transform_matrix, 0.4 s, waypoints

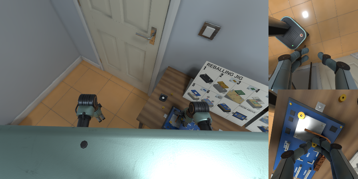R 302 -308 48, -1 0 -100, 100 -7 -1, 3, tips 0 -12 145, 12 6 145, -12 10 147. L 306 231 82, -3 3 -100, 77 64 -1, 24, tips 0 21 145, 12 -20 147, -12 -20 146. Base. Camera 113 2 872, 44 1 -90, 3 -100 0
right matrix: 0.071 0.997 -0.008 0.302 0.997 -0.072 -0.002 -0.308 -0.003 -0.008 -1.000 0.048; gripper: 0.003; thumb: 0.000 -0.012 0.145; index: 0.012 0.006 0.145; middle: -0.012 0.010 0.147
left matrix: -0.643 0.765 -0.033 0.306 0.765 0.644 0.026 0.231 0.041 -0.009 -0.999 0.082; gripper: 0.024; thumb: 0.000 0.021 0.145; index: 0.012 -0.020 0.147; middle: -0.012 -0.020 0.146
base: 0.000 0.000 0.000

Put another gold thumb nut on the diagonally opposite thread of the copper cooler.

right matrix: 0.840 0.542 -0.002 0.303 0.542 -0.840 0.002 -0.307 -0.001 -0.002 -1.000 0.049; gripper: 0.000; thumb: 0.000 -0.004 0.142; index: 0.012 0.001 0.143; middle: -0.012 0.003 0.144
left matrix: -0.643 0.765 -0.033 0.307 0.765 0.644 0.026 0.231 0.041 -0.008 -0.999 0.082; middle: -0.012 -0.020 0.147
